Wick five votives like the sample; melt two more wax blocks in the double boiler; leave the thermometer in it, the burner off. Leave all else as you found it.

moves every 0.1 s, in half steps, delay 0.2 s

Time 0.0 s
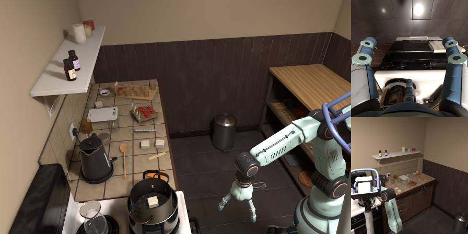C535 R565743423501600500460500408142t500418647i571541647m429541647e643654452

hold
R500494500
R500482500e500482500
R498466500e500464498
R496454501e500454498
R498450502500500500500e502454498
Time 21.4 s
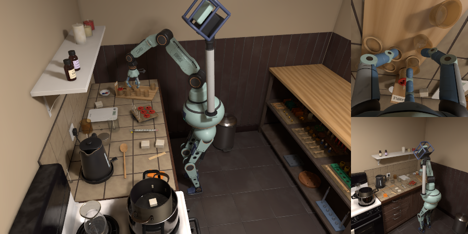C535 R414756728500600501474501403056t500464647i531518647m469518647e480644699

R512512482
R504506493498500500500
hold
hold
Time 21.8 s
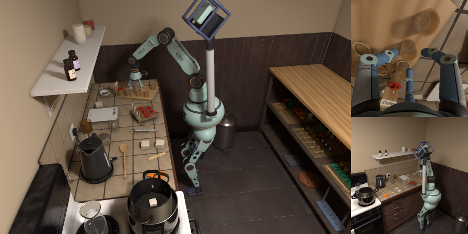C535 R417758723500600500474500403056t500464647i531518647m469518647e482643697

R503500507
R506504509
R505520507
R502534502
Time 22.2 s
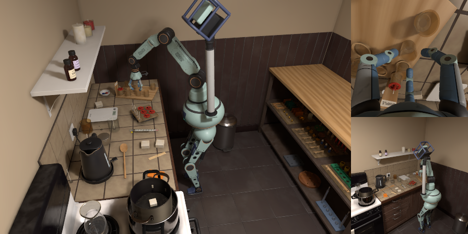C535 R418758724500600500474500403056t500464647i531518647m469518647e482643697

R500534500
R500528500
R500516500
hold
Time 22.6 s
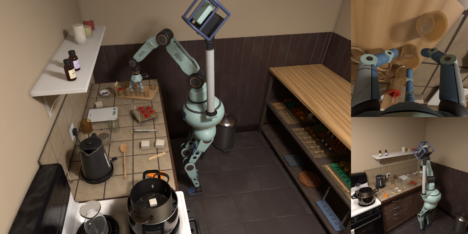C535 R418765724500600500474500403056t500464647i531518647m469518647e479645699

hold
hold
Rt500505500i495497500m504497500
hold
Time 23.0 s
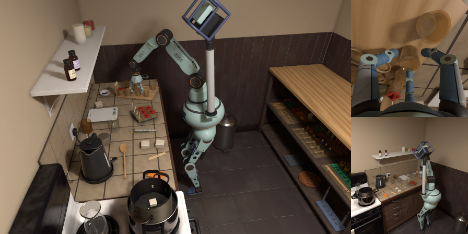C535 R418766724500600500474500403056t500464647i531518647m469518647e479646699

Rt500505500i495497500m504497500
Rt500505500i495497500m504498500
Rt500505500i495497500m504498500
Rt500505500i495497500m504498500
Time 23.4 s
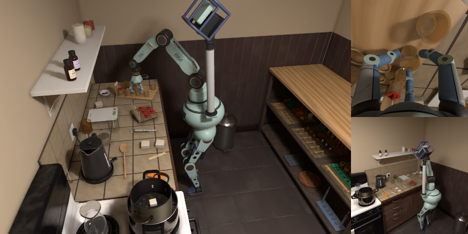C535 R418766724500600500474500403044t500471647i526515647m474515647e479646699

Rt500501499i498499499m501499499
Rt500506498i492495497m507496497
Rt500511496i486491494m513492495
Rt500514495i483489492m517491493
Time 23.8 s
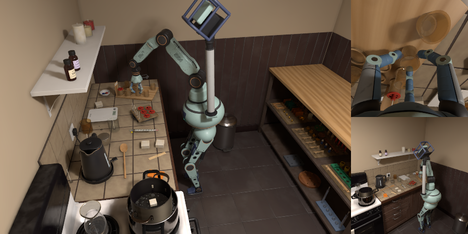C535 R418766724500600500474500403040t500472647i524514647m475514646e479646699

R500494500
R500482500t500511496i486491494m513493495
R498466502t500509497i489493495m510494496
R497452504
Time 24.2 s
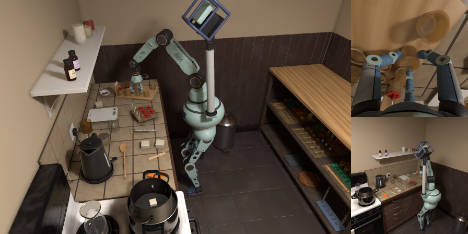C535 R418764724500600500474500403038t500473647i523514647m477514646e479645698

R486442509500502500500
R469438520500506500500t500510496i487492494m511493495
R451452531500510500500t500512496i486491494m513492495
R432478543500514500500t500513495i484491493m514491494
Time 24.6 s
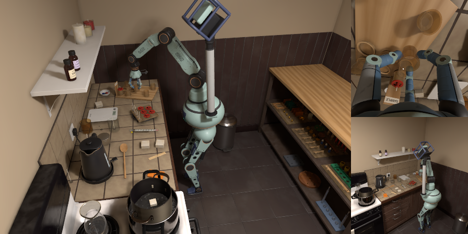C535 R415752726500600500472500404038t500473647i523514647m477514646e482643698

R422496549500518500500i484490492m515491493
R420500551500518500500
R424504550500518500500
R425514548500518502500
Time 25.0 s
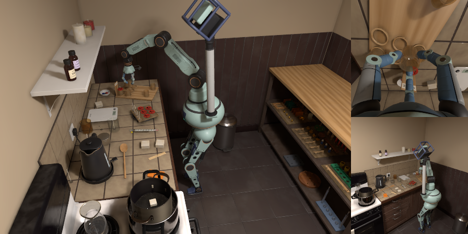C535 R398749737501600500461500408038t500473646i523514646m477513646e472654704

R439528538502518502500
R462544525502518502500
R481546512502516502500
R491540504500512502500
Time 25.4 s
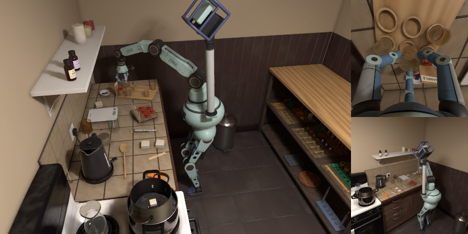C535 R386755745501600500448500414038t500473646i523514646m477513646e462670710

R498524500500508500500t500512496i487491495m513492495
R500510500t500510496i490493495m510494496
hold
Ri489492495
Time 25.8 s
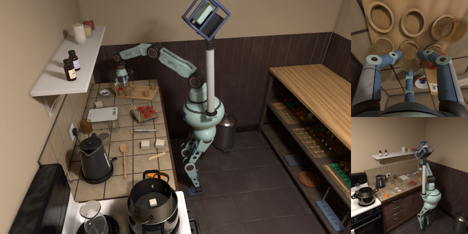C535 R385761745500600500443500418038t500473646i523514646m476513646e460673711

hold
R500502500
R502508500
R502514500
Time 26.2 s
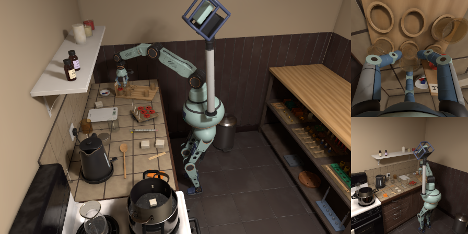C535 R384761745500600500443500418038t500473646i524514646m477514646e460673711

R502518500
R500518498
R500512500
R500508500m511492495
